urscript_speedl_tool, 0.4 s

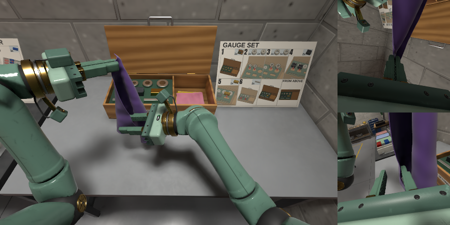R -123 380 275, -95 25 16, 17 1 98, 34. L -128 210 315, 81 17 56, -57 -1 82, 2. Base. Head 0 50. Camera 602, 0 77 64, 100 0 0

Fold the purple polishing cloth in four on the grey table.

speedl(in_tool([-0.056, -0.001, -0.003, 0.17, -0.02, -0.03]), a=5) # right
rq_move(177) # right
speedl(in_tool([0.000, 0.000, 0.000, 0.00, 0.00, 0.00]), a=5) # left
rq_move(255) # left
set_base([0.000, 0.000, 0.000])
set_head([0.00, 0.00])
